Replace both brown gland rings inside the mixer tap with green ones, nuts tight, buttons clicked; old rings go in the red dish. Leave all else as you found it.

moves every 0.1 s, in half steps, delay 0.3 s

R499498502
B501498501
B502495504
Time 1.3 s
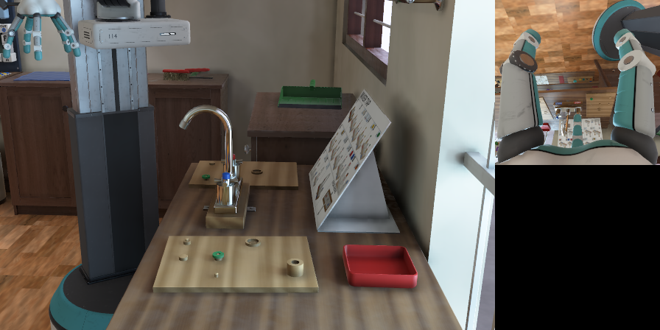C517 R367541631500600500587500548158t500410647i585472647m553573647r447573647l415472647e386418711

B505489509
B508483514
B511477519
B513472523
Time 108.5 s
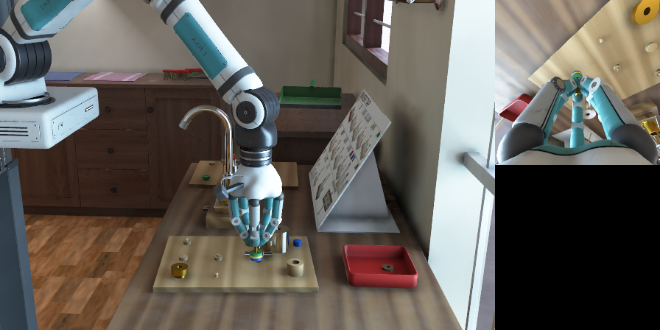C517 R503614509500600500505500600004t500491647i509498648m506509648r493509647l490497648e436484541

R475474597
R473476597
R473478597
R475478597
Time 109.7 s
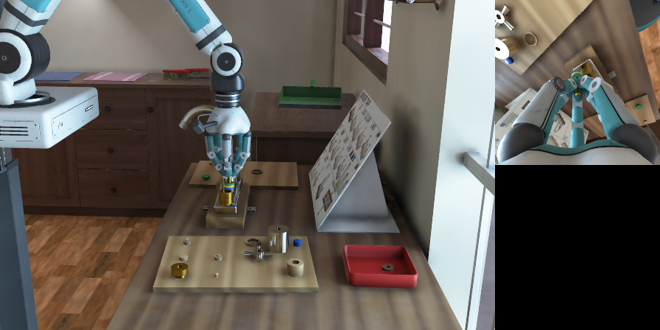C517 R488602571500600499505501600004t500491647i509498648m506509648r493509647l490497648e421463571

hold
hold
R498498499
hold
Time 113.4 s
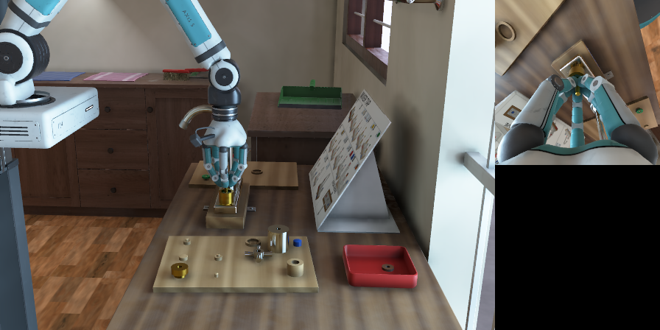C517 R487610577500600500505500600009t500489647i511497648m507511648r492511647l488496647e426466575

R480472428t500489500i511496500m507509500r493509500l490497500
R475506407r495506500
R474526398t500495500r498503500
R472530397498500499500
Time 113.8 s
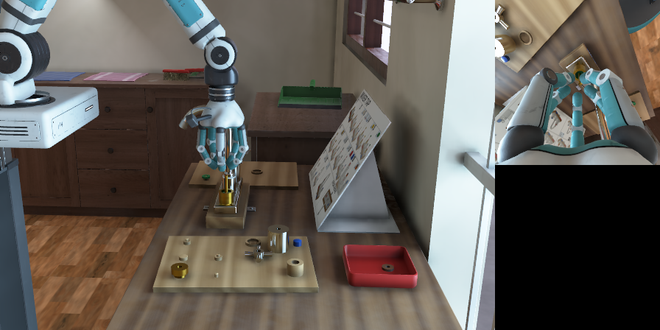C517 R485598570500600500505500600029t500478647i520493647m513518646r486519646l479493646e417460573

R472532397
R473532400i501500500
R473532400
R473534400
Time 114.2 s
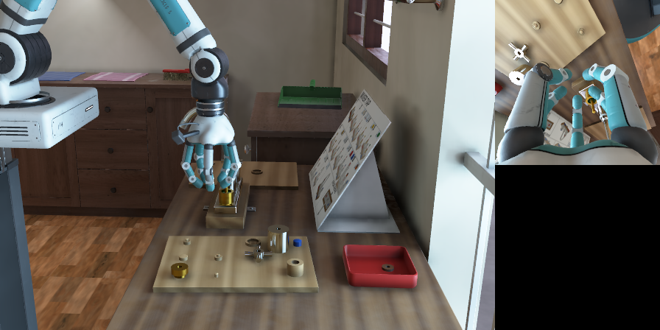C517 R479603549500600500505500600041t500472647i526491647m517523646r483524646l474492646e417461564

R473536402
R473536402
R474536402
R475534407
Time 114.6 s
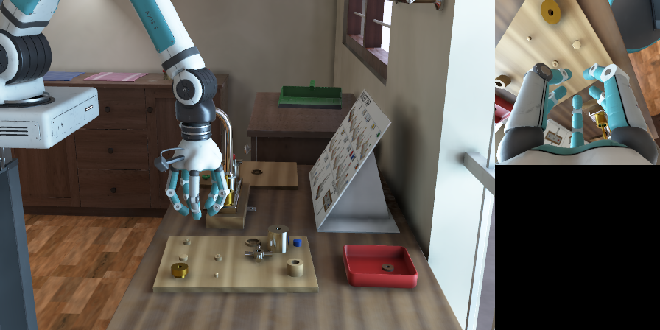C517 R474611528500600500505500600041t500472647i527491647m517523646r483524646l473492646e419464553

R479528425
R485520446
R490508473
R496500492
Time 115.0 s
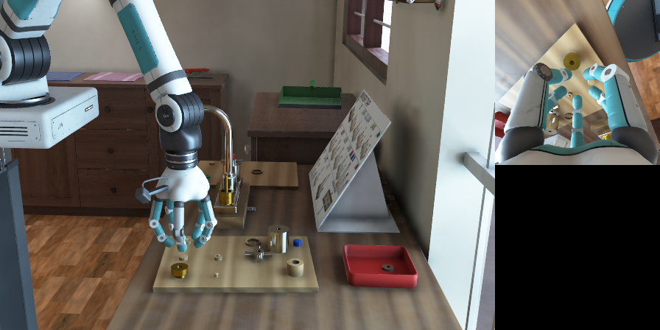C517 R469619507500600500505500600041t500472647i527491647m517523646r483524646l473492646e421470541

hold
hold
hold
hold
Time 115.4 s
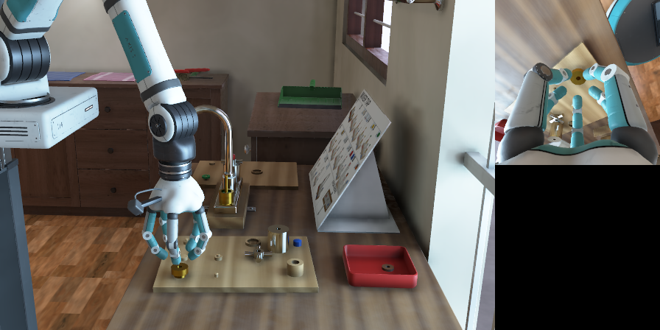C517 R467621502500600500505500600041t500472647i527491647m517523646r483524646l473492646e422473536

hold
R499498502
R499498504
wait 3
R497522501
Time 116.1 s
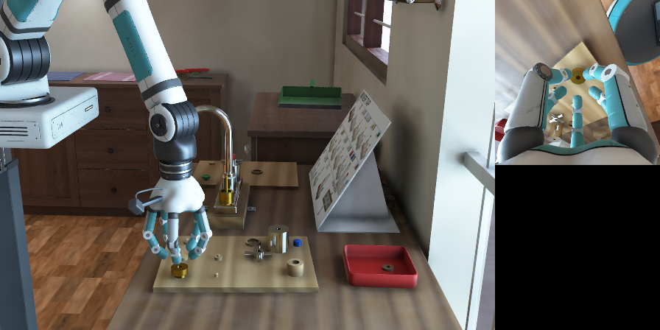C517 R467621503500600500505500600041t500472647i527491647m517523646r483524646l473492646e422473536

R497544503500502500500
R497544503
R498528499500500500500
R498512499
hold
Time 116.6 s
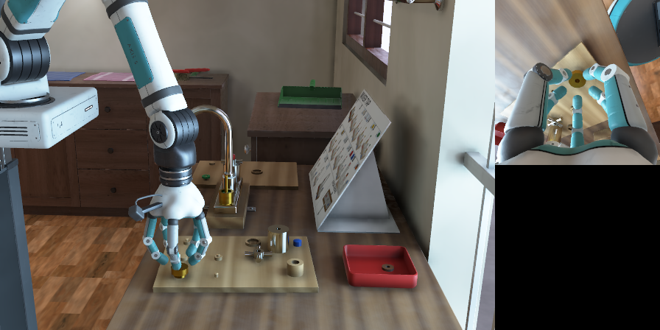C517 R467625503500600500506500600041t500472647i527491647m517523646r483524646l473492646e424476535

hold
hold
hold
Rt500503500i496501500m498497500r502497500l503501500
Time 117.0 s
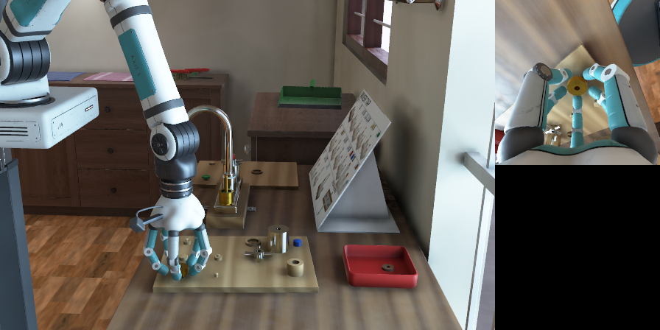C517 R467629503500600500506500600041t500472647i527491647m517523646r483524646l473492646e426478533

Rt500505500i495502500m497496500r503496500l504501500
Rt500505500l504501500
Rt500505500i495502500m497496500r503496500l505501500
R497498501500498500500t500505500i495502500m497496500r503496500l505501500
Rt500503500i499500500m497496500r503496500l501500500
Rt500501499i497500499m499499499r501499499l502501499
